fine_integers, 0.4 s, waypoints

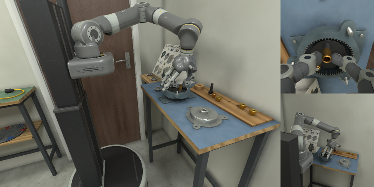R 515 -97 89, 0 22 -97, -100 5 1, 14, tips 0 -20 175, 30 108 170, 0 17 177, -30 97 176. Camera 176 -758 372, 15 90 -41, 98 -19 -7
51506,-9719,8926,-20530,21518,2415,1360,0,-2038,17505,3034,10792,17034,0,1652,17696,-3034,9719,17566

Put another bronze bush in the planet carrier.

51449,-9769,8019,-20532,21520,2411,10,0,-1409,17311,3034,10819,17050,0,608,17318,-3034,9729,17563
